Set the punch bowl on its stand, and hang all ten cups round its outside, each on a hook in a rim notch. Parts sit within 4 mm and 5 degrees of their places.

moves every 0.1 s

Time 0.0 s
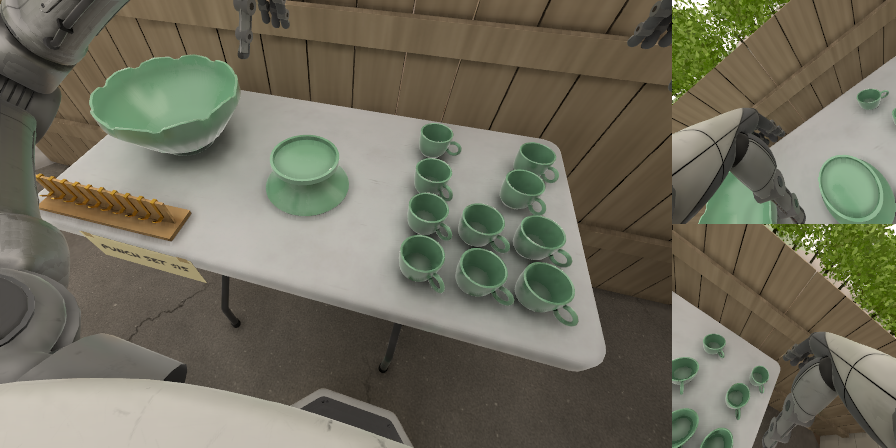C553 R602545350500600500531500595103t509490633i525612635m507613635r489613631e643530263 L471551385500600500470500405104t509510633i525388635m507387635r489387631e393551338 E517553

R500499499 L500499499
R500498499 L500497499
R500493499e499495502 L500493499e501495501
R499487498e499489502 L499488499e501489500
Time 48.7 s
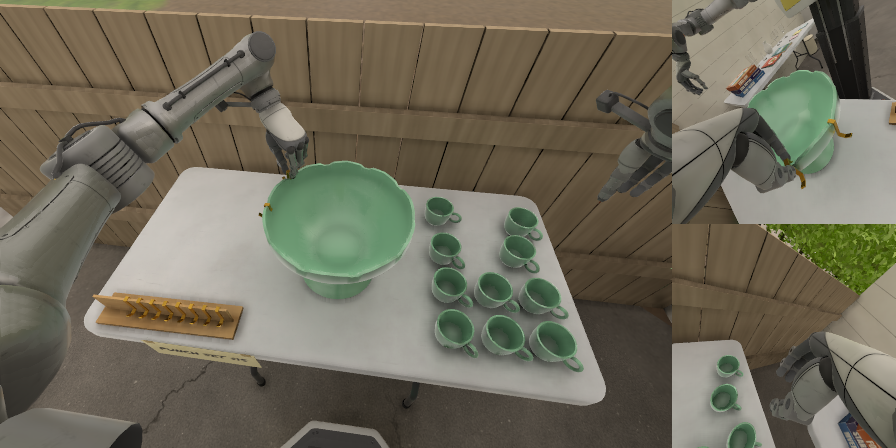C550 R623594348499600502585500552034t514525634i525576636m506576636r489577631e649534259 L472621390501600499426501568001t516463634i517439635m507452568r489454560e414573335 E507550

L500509498t499489496
L499507498t499489497
L499505499t499489497
Lt499489497
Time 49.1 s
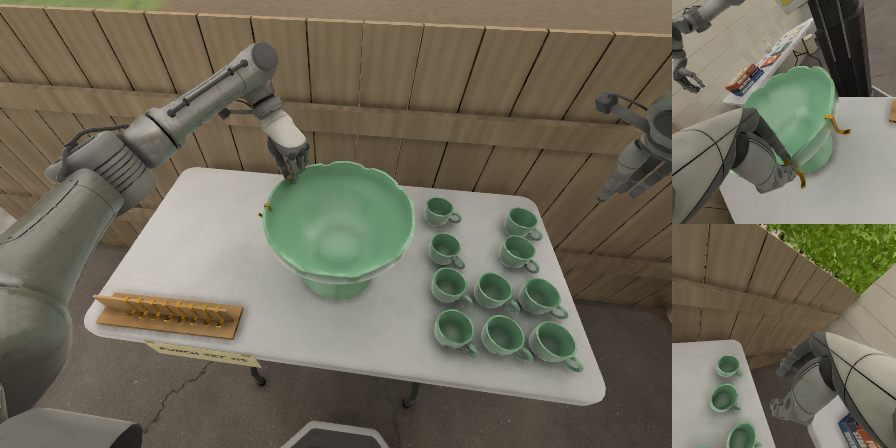C550 R623594348499600502585500552034t514525634i525576636m506576636r489577631e649534259 L472624390501600499427501568001t516463634i517439635m507452568r489454560e414574335 E507550

L499500499t499489496
Lt499489496
Lt499489496
Lt499489497
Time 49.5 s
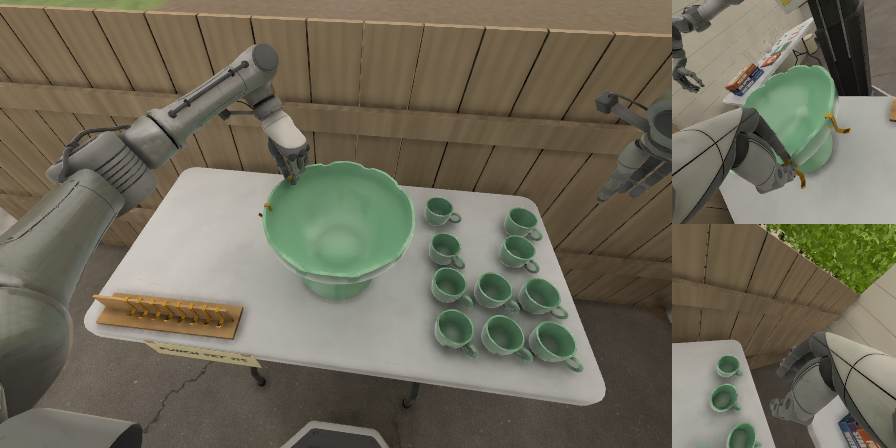C550 R623594348499600502585500552034t514525634i525576636m506576636r489577631e649534259 L473624390501600499427501568001t516463633i517439635m507452568r489454560e415575335 E507550

Lt500494499i501506499
Lt500500501i500501500
L499500499t500501500i500499500
hold
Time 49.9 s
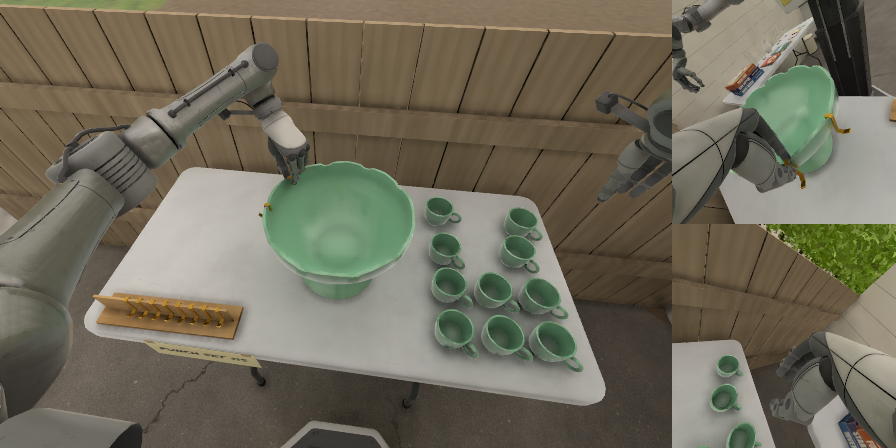C550 R623594348499600502585500552034t514525634i525576636m506576636r489577631e649534259 L472624390501600499426501568003t516464634i517438636m507452568r489454560e415575335 E507550

L499497499t500500499i500499499
L499492498t500501499i500499499
L498485498t499505500i499494500m500500501r500500501
L496478498t499509500i499489500m500500502r500502505
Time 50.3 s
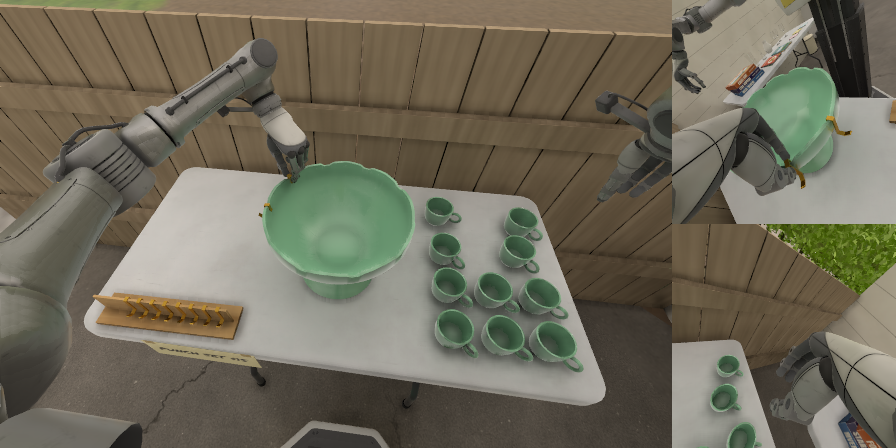C550 R623594348499600502585500552034t514525634i525576636m506576636r489577631e649534259 L472621390501600499426501568006t516466633i517436635m507452568r489454560e414573335 E507550

L491475496501502500500m499501508r500503507
L482477492503504499500t499504500m499501505r500503507
L471484488505506499500t500500501m500503505r500501506
L459495483506509499500m500502504
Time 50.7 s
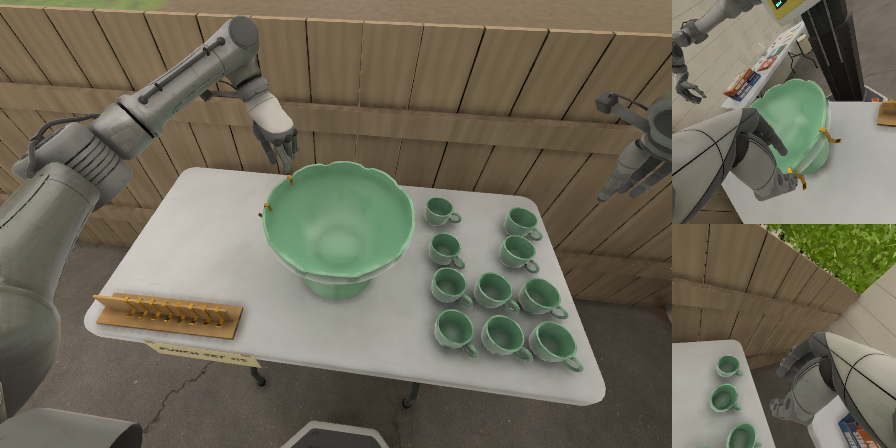C550 R623594348498600502585500552034t514525634i525576636m506576636r489577631e649534259 L467613388501600502429499571018t515473634i516426635m507453574r489457568e405570332 E507550

L452507479507511499500m500501504
L450517477506511500500r500500501e460505476
L451524475505512500500m500499502
L452527473504513501500r500500501
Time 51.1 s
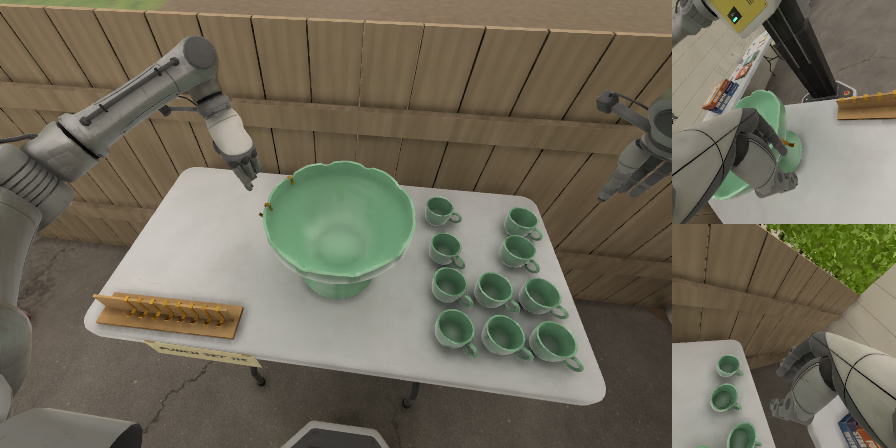C550 R623594348499600502585500552034t514525634i525576636m506576636r489577631e649534259 L445618379503599513443491582016t515472635i516426635m507455578r489457571e387572322 E507550

L453529471504513501500m500499502
L454529471503512502500
L455529470501512502500m500499501
L456528468500513502500
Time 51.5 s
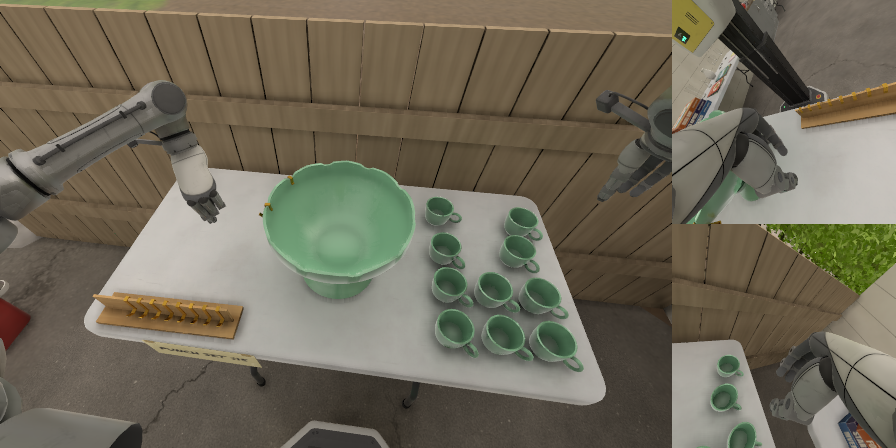C550 R623594348499600502585500552034t514525634i525576636m506576636r489577631e649534260 L425631367504598517460486590016t515472635i516426635m507454580r489457571e373576308 E507550

L457526467499513502500
L457525466498514503500
L457524466497514503500
L458522465496514503500
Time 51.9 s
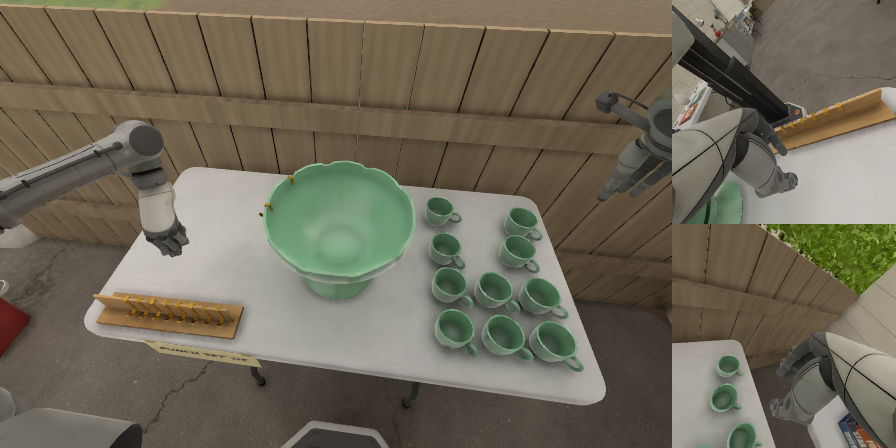C550 R623594348499600502585500552034t514525634i525576636m506576636r489577631e649534260 L406643353505599514480487597017t515472635i516426635m507453580r489457571e363575296 E507550

L458520463496514504500
L458519462495514504500
L461517465494513503500
L466514469494512503500
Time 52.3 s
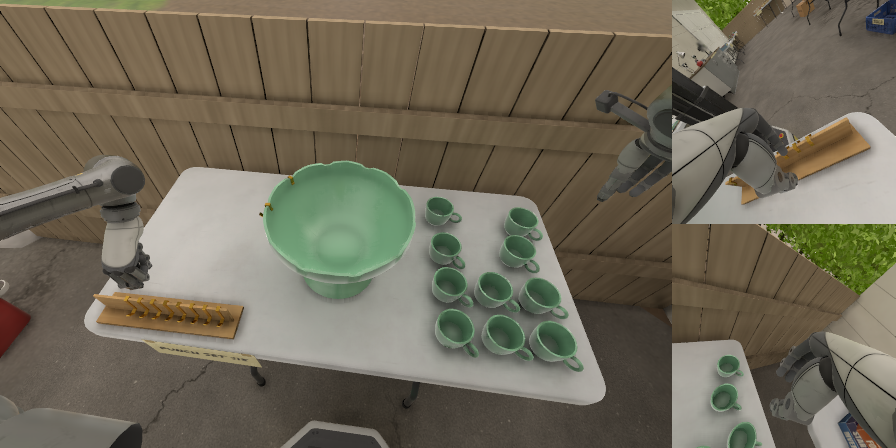C550 R623594348499600502585500552034t514525634i525576636m506576636r489577631e649534260 L388651337503600506501494600017t515472635i516426635m507453580r489457571e357572286 E507550

L474510475496509503500
L482507483497506502500
L491504490498504501500
L497500496
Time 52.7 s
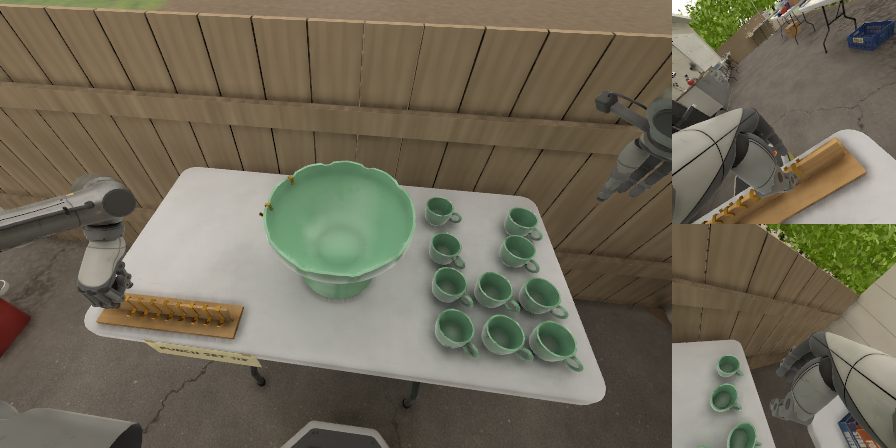C550 R623594348499600502585500552034t514525634i525576636m506576636r489577631e649534260 L379655329501600501512499599017t515472635i516426635m507453580r489457571e354571281 E507550

hold
hold
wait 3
L501500499
hold
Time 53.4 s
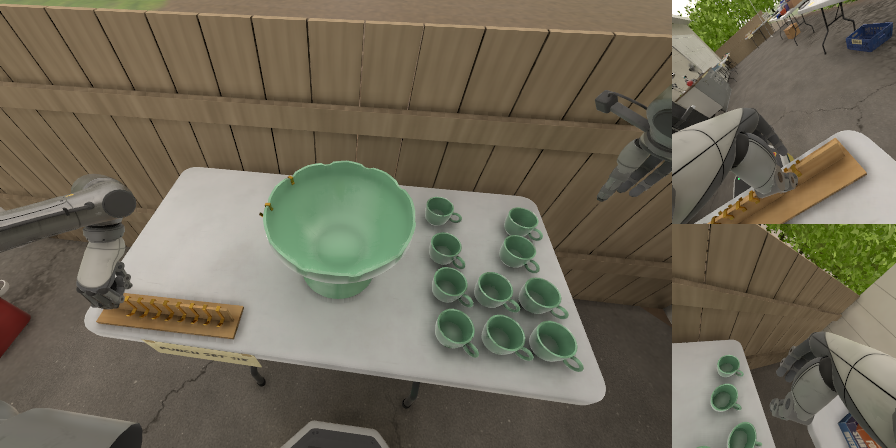C550 R623594348499600502585500552034t514525634i525576636m506576636r489577631e649534260 L379655329500600501512499599017t515472635i516426635m507453580r489457571e354571281 E507550

hold
hold
L501501499t501495500i500501501
L502505499499501500500t501494500i500503501
L502510499t501494499i500504500
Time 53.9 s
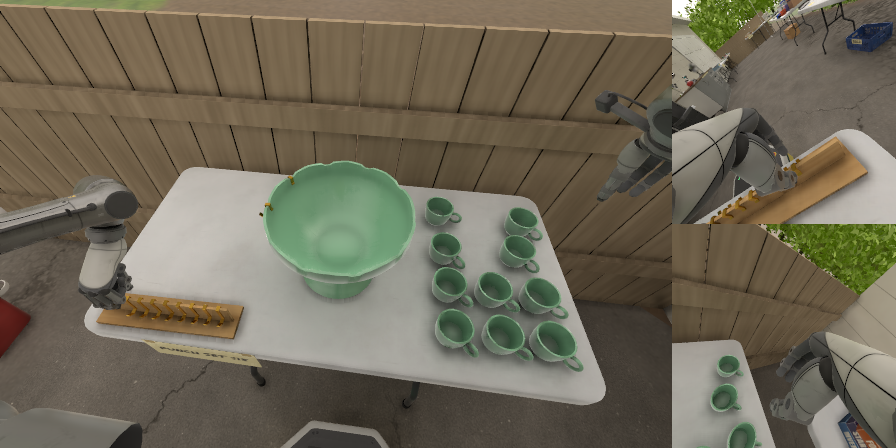C550 R623594348499600502585500552034t514525634i525576636m506576636r489577631e649534260 L380656329500600501512499599013t515468635i516426636m507453580r489457571e355572282 E507550

L502512499t501495500i500506500
L501510499t501495500i500506500
L500506499i500505500
L500503499t501496500i501506500
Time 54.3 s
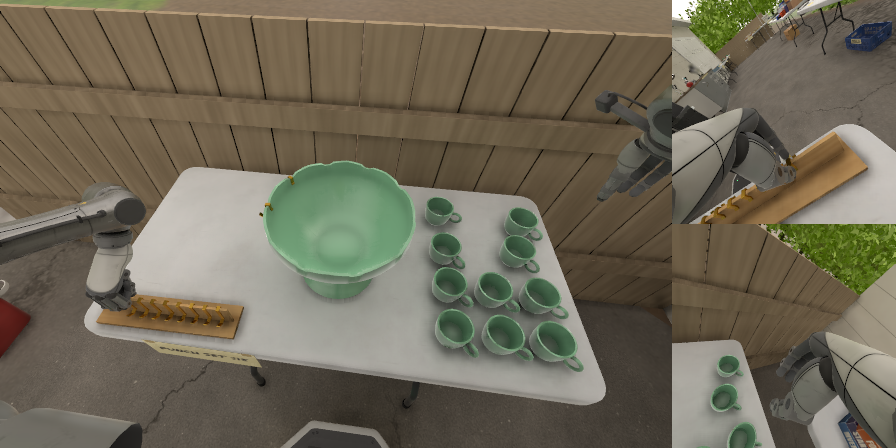C550 R623594348499600502585500552034t514525634i525576636m506576636r489577631e649534260 L380661329500600500513500599004t516463635i517433636m507453580r489457571e356575282 E507550

Lt500500499i501506500
Li501506500
Lt500497499i500503499
Lt501491498i501506497m500500499r500500499
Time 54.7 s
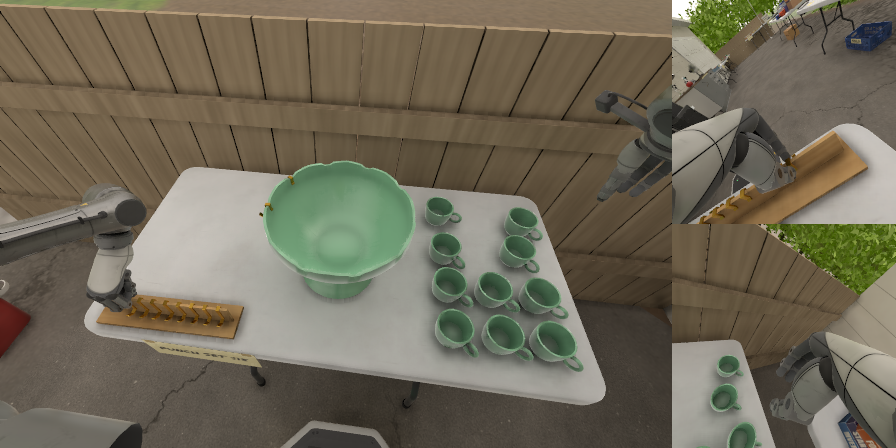C550 R623594348499600502585500552034t514525634i525576636m506576636r489577631e649534260 L380661329500600500513500599002t516464634i517438636m507453580r489457571e356575282 E507550

Lt501486496i501509496m500500496r500500497
L500498499t502486496i502512496
L500495499t501487496m500500496r500500497
L500490499t501488496m500500497r500500497
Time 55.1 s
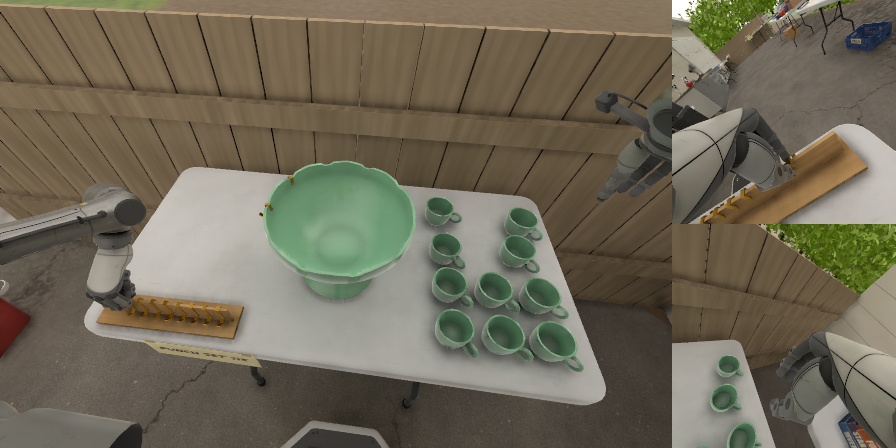C550 R623594348499600502585500552034t514525634i525576636m506576636r489577631e649534260 L380661329500600500513500599000t517461634i517438635m507453576r489457569e356575282 E507550

L500481499t501488497m500500497r500500497
L501473499t501488497m500500497r500500497e496477504
L502467500500499501500t501488497m500500497r500499497e496470506
L505465502501496501500t501488496m500500497r500499497e497475504
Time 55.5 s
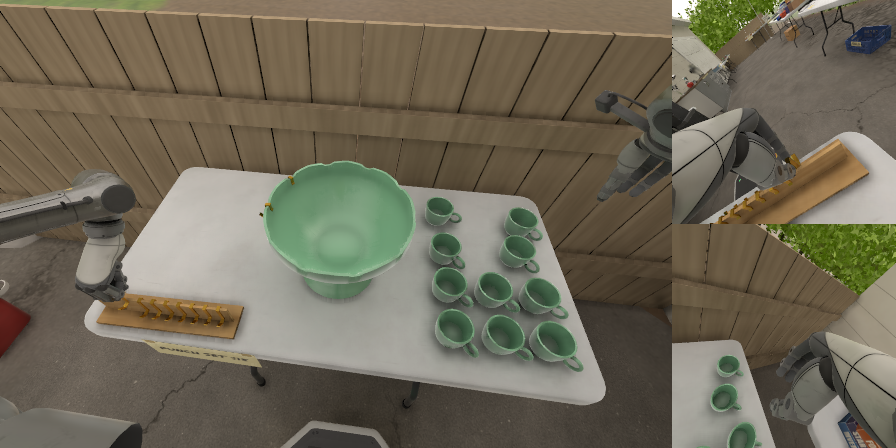C550 R623594348499600502585500552034t514525634i525576636m506576636r489577631e649534260 L381650329499600501512499599000t517461634i517438636m507453572r489456564e354566283 E507550

L511467506502491501500t501488496m500500497r500499497e499483504
L516470510503486501500t501488496m500500497e501489506
L522475515504481501500t501488496m500499498r500499498e503493509
L526480519505477501500t501488496m500499498
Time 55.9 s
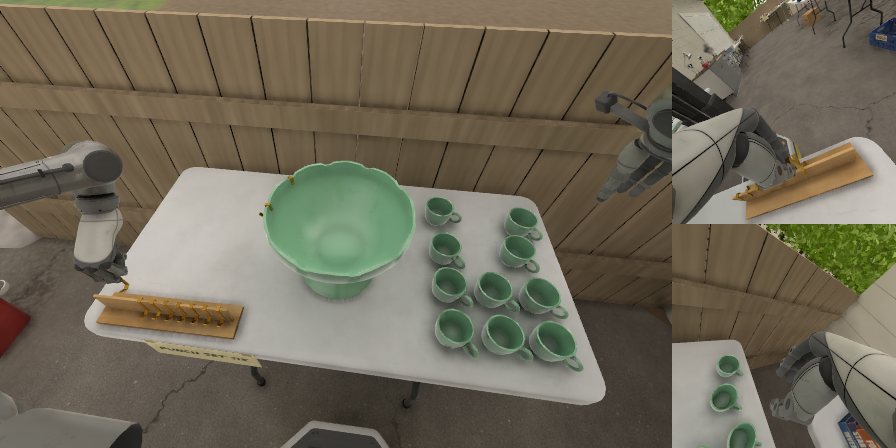C550 R623594348499600502585500552034t514525634i525576636m506576636r489577631e649534260 L386639333497600504497496600000t517461634i517437636m507453569r489455562e354559285 E507550

L528484521505476502500t501488496r500498499
L529487522506475502500t501489496
L531489523506474502500t501489496
L531489524505474501500t501488496
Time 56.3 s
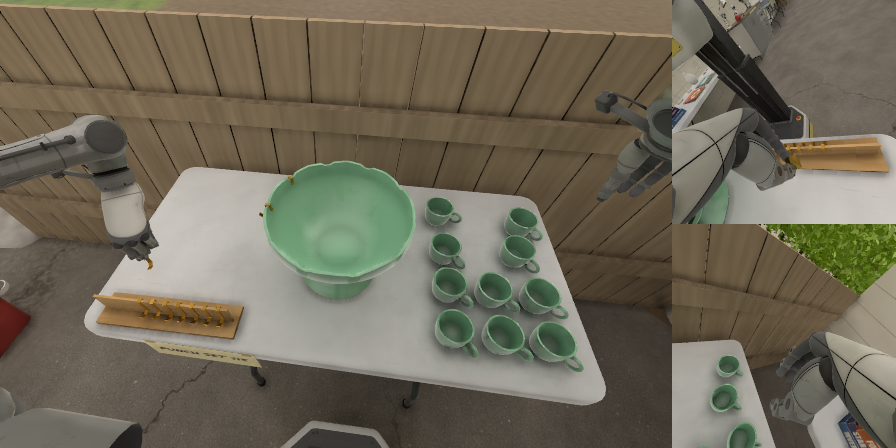C550 R623594348499600502585500552034t514525634i525576636m506576636r489577631e649534260 L400632344490599511457486589000t517461634i517437636m507452568r489453560e356560289 E507550

L531489525505474501500t501488496
L530490526505474501500t501488496
L529490526504474501500t501489496
L528490525504474501500t501489496
